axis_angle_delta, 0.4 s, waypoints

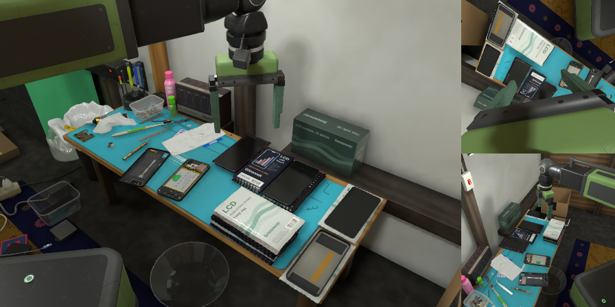R 324 -545 233, 0 0 -100, 0 100 0, 110. Camera -300 -461 635, 79 -6 -61, -10 -99 -3

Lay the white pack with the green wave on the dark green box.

position: 0.0 0.0 -9.8
